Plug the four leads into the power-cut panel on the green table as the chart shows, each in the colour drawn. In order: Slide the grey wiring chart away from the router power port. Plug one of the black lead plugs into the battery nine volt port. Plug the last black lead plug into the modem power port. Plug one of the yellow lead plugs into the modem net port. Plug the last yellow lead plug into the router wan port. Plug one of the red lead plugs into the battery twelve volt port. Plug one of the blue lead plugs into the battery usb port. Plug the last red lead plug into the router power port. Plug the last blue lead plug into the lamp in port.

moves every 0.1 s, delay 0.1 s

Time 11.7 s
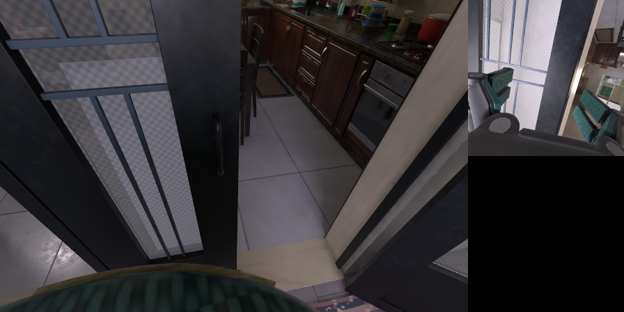C542 R648545269553509585416491553112e608512104 E572542

B458500499
B452500500
B447500500
B443500500
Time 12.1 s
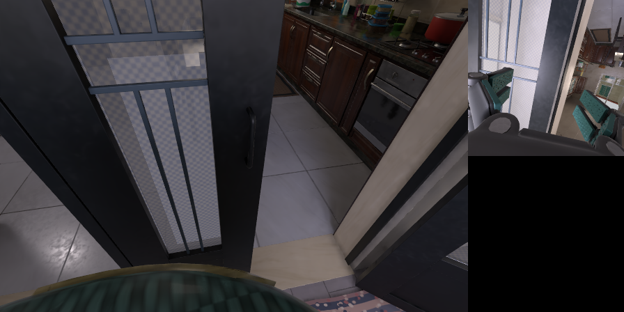C542 R648545269553509585416491553112e606512104 E572542

B439500500
B435500500
B433500500
B431500500
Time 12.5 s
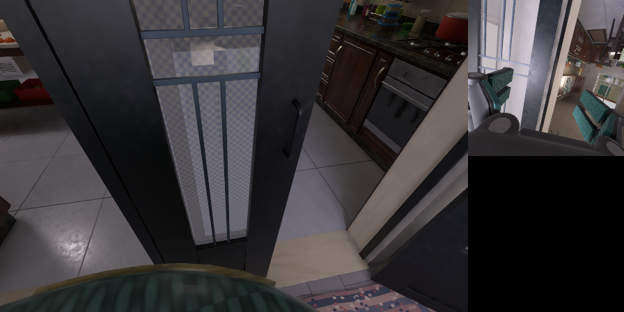C542 R648544269553509585416491553112e606512104 E572542

B429500500
B428500500
B428500500
B429500500
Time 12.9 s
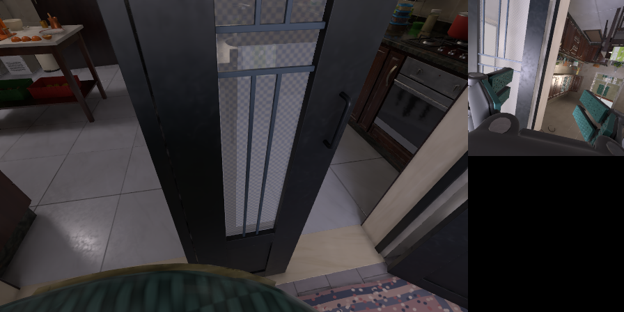C542 R648544269553509585416491553112e606512104 E572542

B430500500
B432500500
B435500500
B439500499
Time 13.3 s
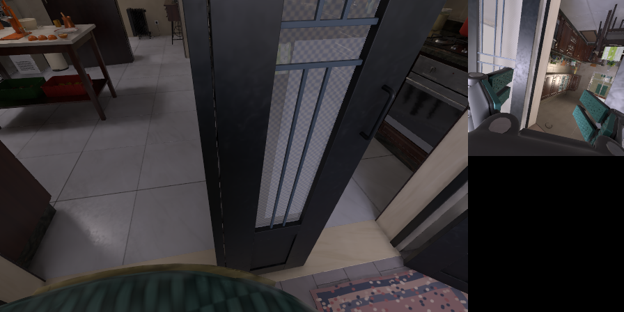C542 R648544269553508585416491553112e607512104 E572542

R501501501 B442500500
B446500500
B450500500
B455500500
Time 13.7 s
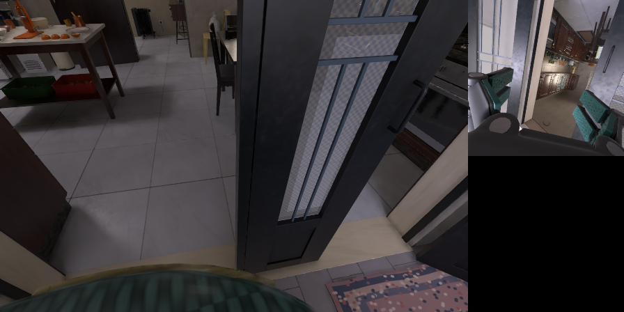C542 R648544269553509585416491553112e607512104 E572542

B462500500
B468500500
B474500500
B481500500
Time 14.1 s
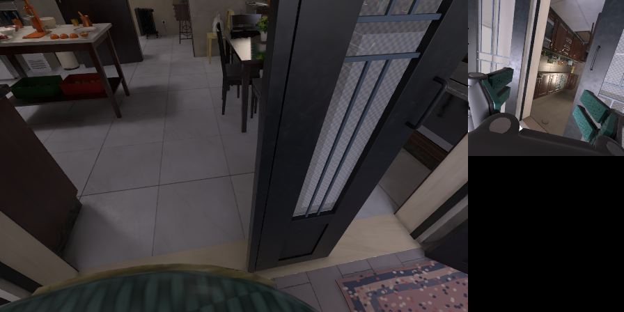C542 R648544269553508585416491553112e607512104 E572542

B488500500
B495500500
B496500504
B490500515
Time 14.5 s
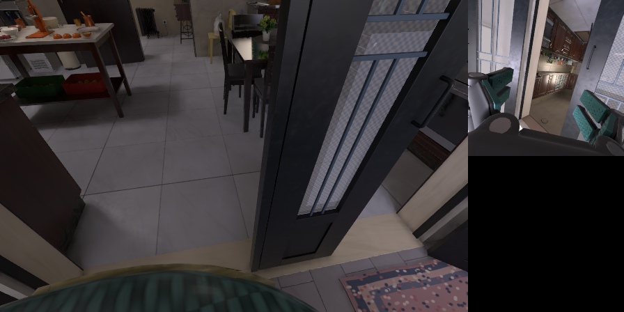C542 R648545269553509585416491553112e606512104 E572542

B482500528
R497498502 B474499539
B467499550
R499500502 B461498559
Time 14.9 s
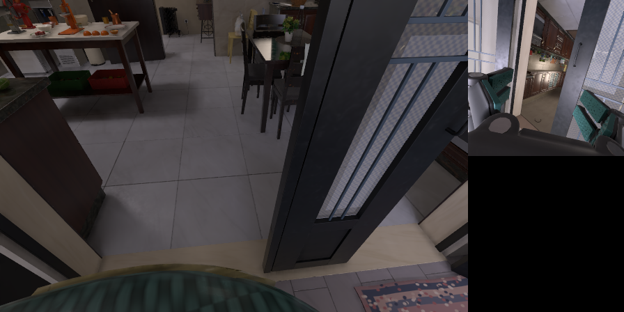C542 R648545269552509585416491553112e606512104 E572542

B455497567
B451497571
B450497573
R499499500 B449497575
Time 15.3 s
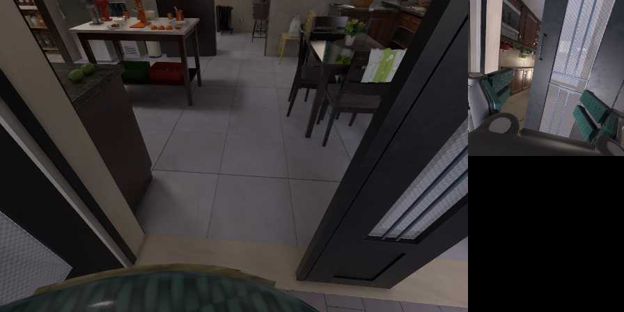C542 R648544269553509585416491553112e607512105 E572542

B449497573
B451497570
B455497565
B461498557
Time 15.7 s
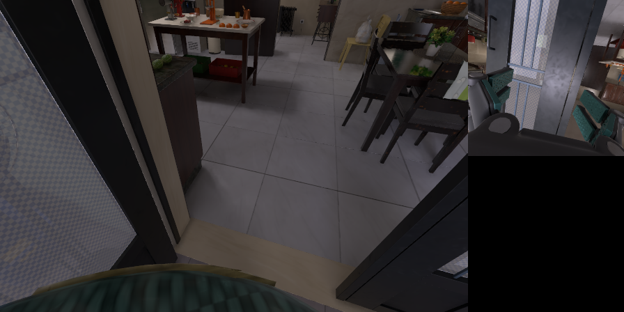C542 R648544269553509585416491553112e607511105 E572542

R501501499 B467498548
B474499538
B482499525
R502500499 B490499514
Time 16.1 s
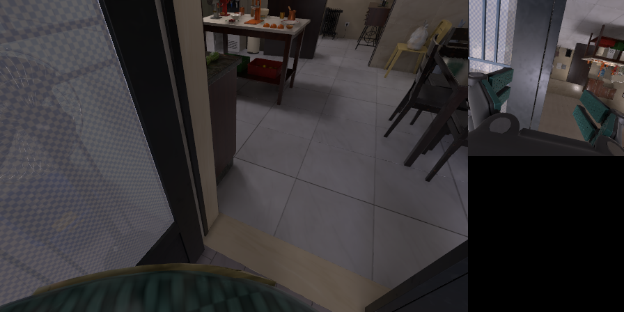C542 R648544269553509585416491553112e607512105 E572542

R502501498
R501501499
hold
hold
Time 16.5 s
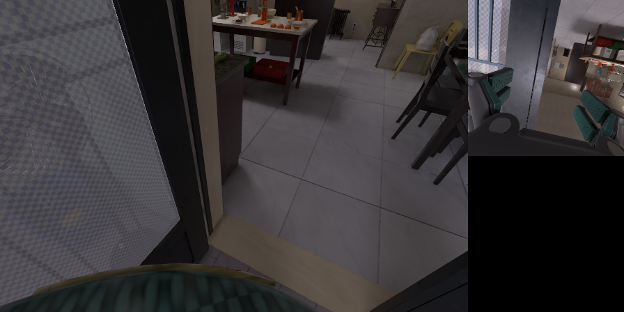C542 R648545269553509585416491553112e606512104 E572542

B500500501
B496500507
B490500519
B484500531
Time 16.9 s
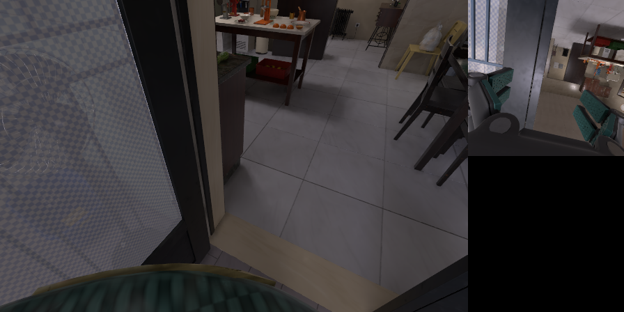C542 R648545269552509585416491553112e606512104 E572542

R498499502 B478499543
R499500502 B472499554
R499500502 B467498561
B464498567
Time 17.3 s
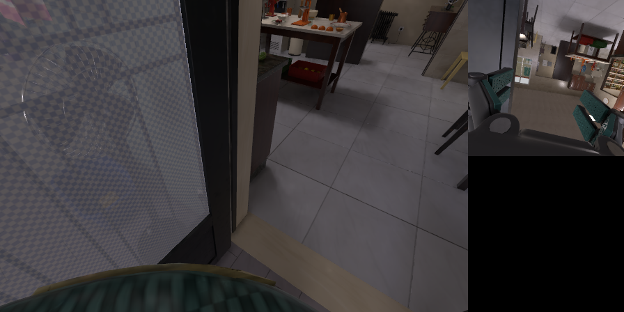C542 R648545269552509585416491553112e607512104 E572542

B462498571
B461498572
R500500501 B462498572
B464498569
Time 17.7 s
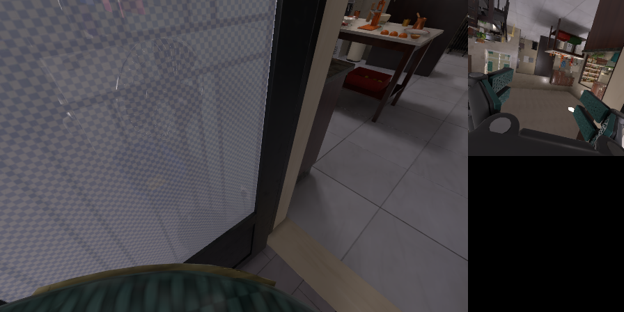C542 R648545269553509585416491553112e607512105 E572542

B468498562
R500500499 B472498554
B477499543
R500500499 B483499530
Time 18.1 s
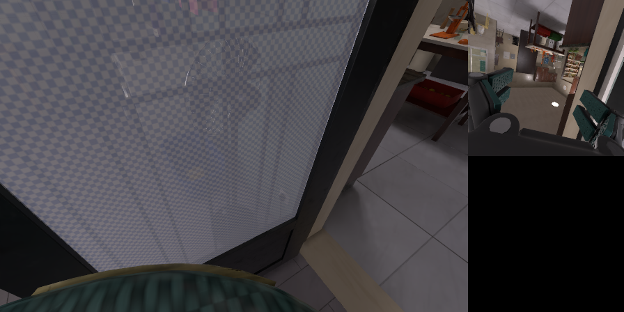C542 R648545269553509585416491553112e606512103 E572542

B490500518
R501500499 B496500507
R501500498 B494500502
B486500501
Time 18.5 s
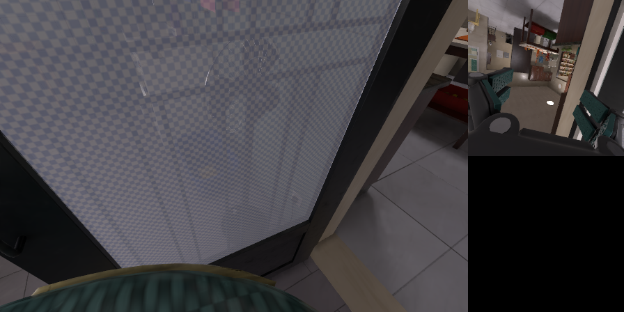C542 R648545269553509585416491553112e606512104 E572542

B478500500
B470500499
R499500501 B463500499
B455500499
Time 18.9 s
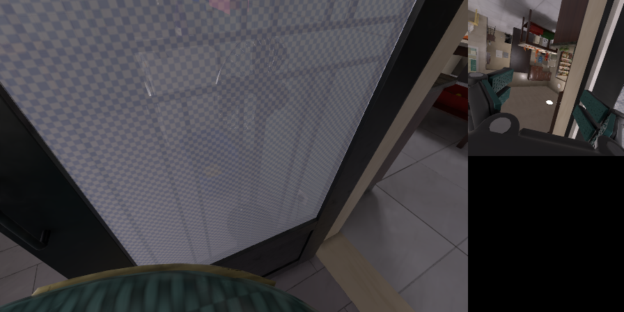C542 R648545269553509585416491553112e606512104 E572542

B449500499
B443500499
B439500500
B435500500
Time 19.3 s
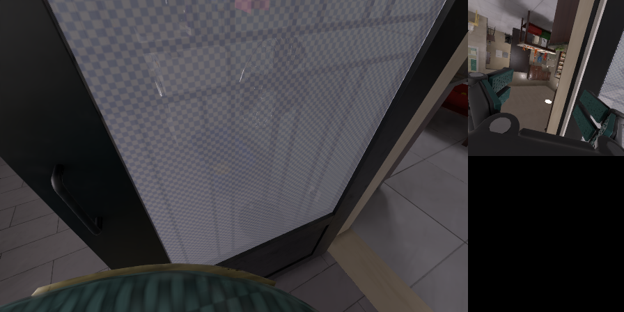C542 R648545269553509585416491553112e610512105 E572542

B433500500
B430500500
B431500500
B431500500
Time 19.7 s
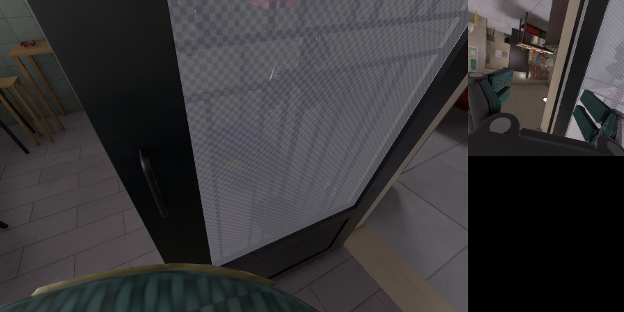C542 R648544269553508585416491553112e607512104 E572542

B433500500
B435500500
B439500500
B444500500
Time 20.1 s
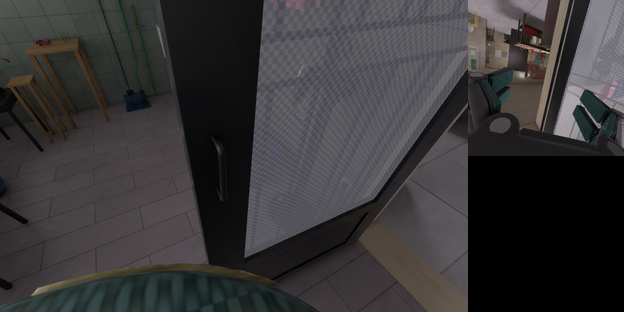C542 R648545269553509585416491553112e610512105 E572542

B450500500
B456500500
B463500499
B470500500
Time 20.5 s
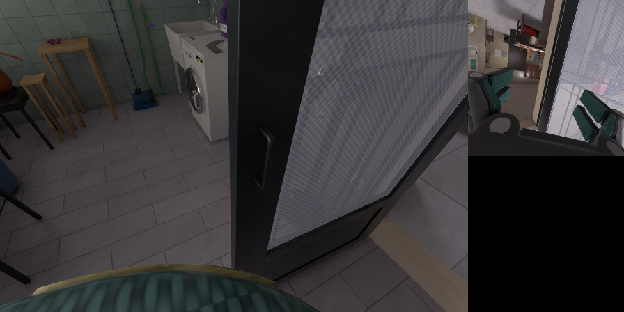C542 R648545269553509585416491553112e607512104 E572542

B479500500
B487500500
hold
hold
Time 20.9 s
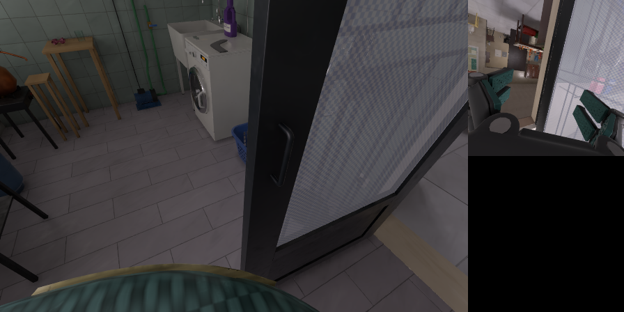C542 R648544269553508585416491553112e607512104 E572542

hold
hold
hold
hold
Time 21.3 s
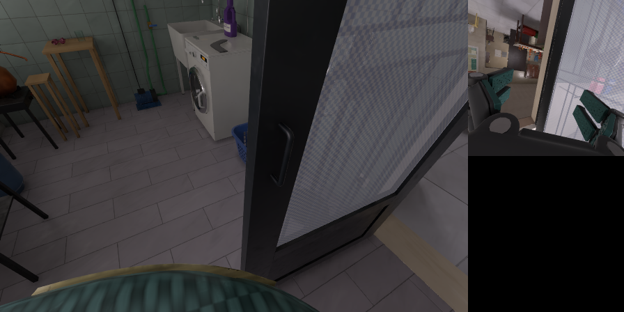C542 R648545269553509585416491553112e607512104 E572542

hold
E492501
E472501
E444502
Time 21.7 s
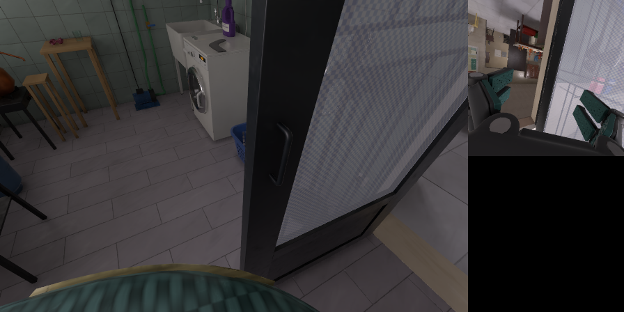C542 R647545274549509587414491550112e611512108 E570542

E413503
E385504
E363505
E349506
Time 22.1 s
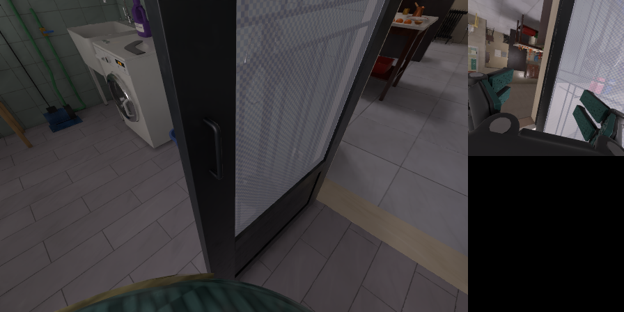C543 R613544333507509599401491508112e653512168 E544543

E344506
E348506
E362505
E384504
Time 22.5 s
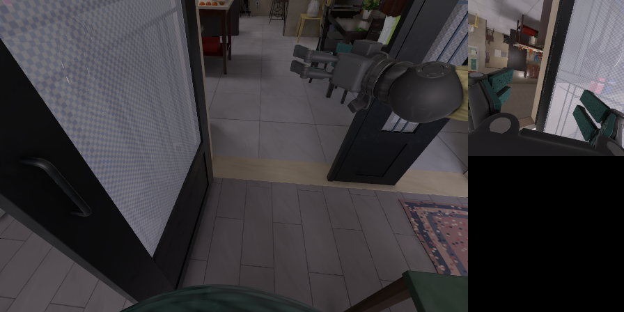C544 R536544379450509586413491451112e661511265 E510544

E413503
E446502
hold
hold
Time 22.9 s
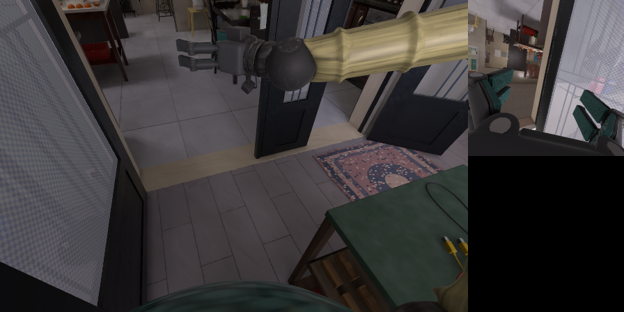C545 R478544382422509562438491422112e637511322 E489545

hold
hold
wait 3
B499500496
B499500490
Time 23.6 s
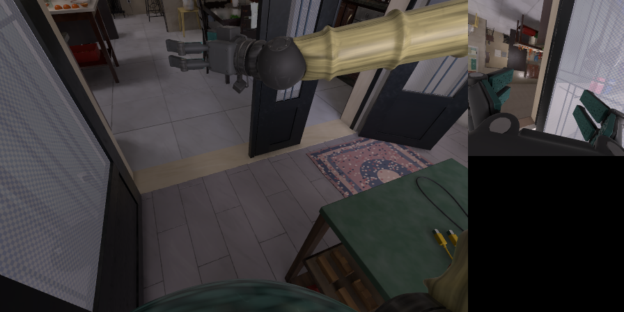C545 R477544382421509561438491422112e637511323 E488545

B500500482
B501500475
R501500500 B500500467
B500500459
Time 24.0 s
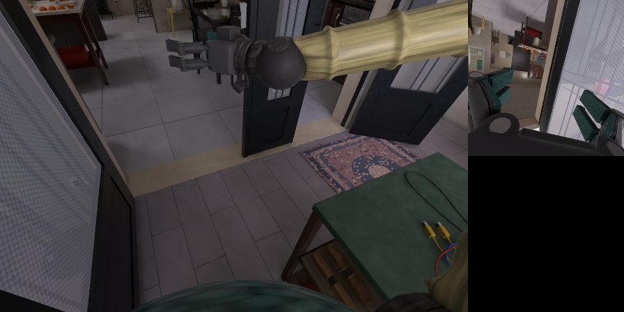C545 R477544382421509561438491422112e638511321 E488545

B500500452
R500500500 B500500446
B500500441
B500500436
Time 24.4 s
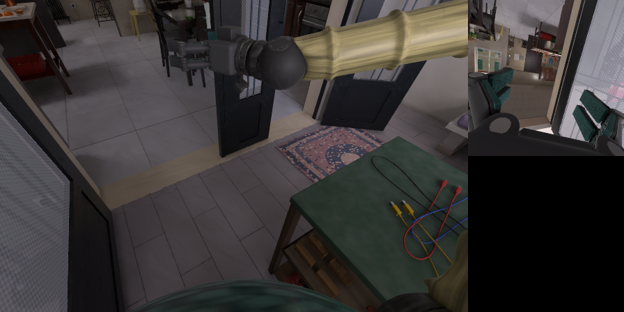C545 R477544382421509561438491422112e637511323 E488545

B500500430
R500499499 B500500426
B500500423
B500500421
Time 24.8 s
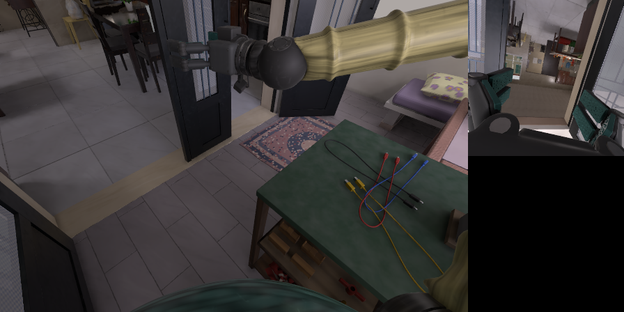C545 R477543382421508561439491422112e640511319 E488545

R500500500 B500500419
B500500418
B500500419
B500500419
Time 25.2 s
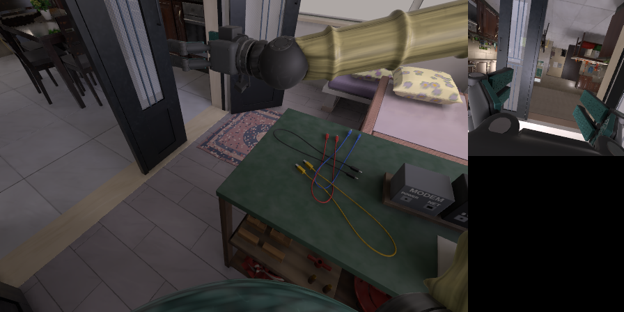C545 R477543382421508561439491422112e640512319 E488545

B500500421
B500500422
B500500425
B500500430
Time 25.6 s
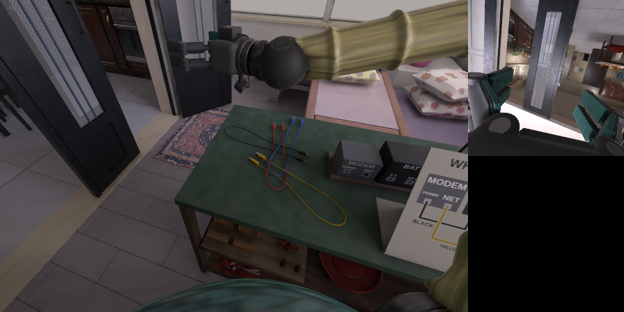C545 R477543382421508561439491422112e640512319 E488545

R498500500 B500500435
B500500439
B500500444
B500500451
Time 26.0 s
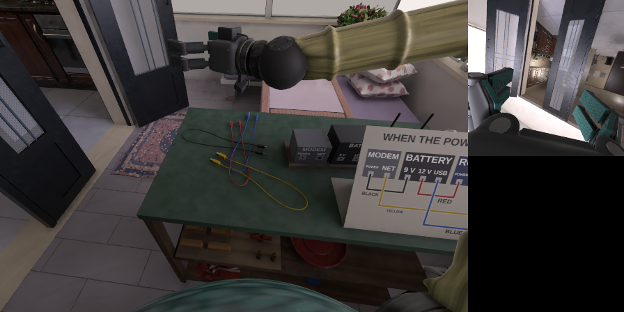C545 R477543382421509561439491422112e639511320 E488545

B500500458
R498500500 B500500466
B500500473
R498500500 B500500481
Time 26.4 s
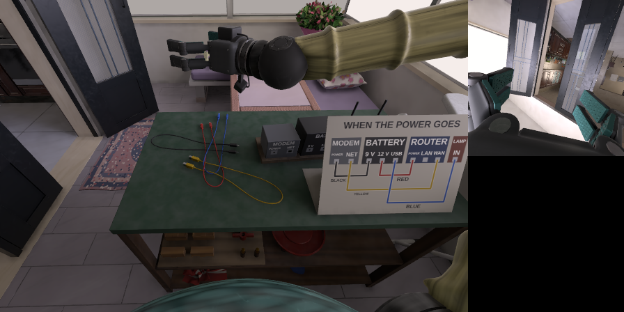C545 R477543382421508561439491422112e637511323 E488545

B500500489
R498500499
hold
R499500500
